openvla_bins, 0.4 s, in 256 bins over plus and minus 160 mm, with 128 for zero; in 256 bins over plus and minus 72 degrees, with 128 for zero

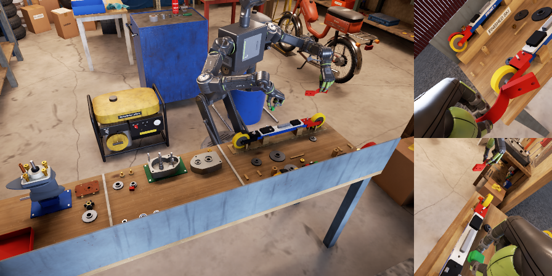R 357 -166 1559, -1 77 64, 92 -23 30, 4, tips 20 33 124, 20 59 126, 6 45 63, -10 43 56, -22 42 51. L 712 -301 1794, -1 77 64, -11 -63 77, 0, tips 15 -40 124, 24 -52 125, 7 -53 125, -10 -43 56, -22 -42 51. Base. Camera 1089, 1 -77 -64

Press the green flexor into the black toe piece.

130 139 136 128 128 128 0 128 128 128 128 128 128 128 128 128 128 128 128 128 128 128 124 119 133 128 120 122 0 128 128 128 128 128 128 128 128 128 128 128 128 128 128 128 128 128 128
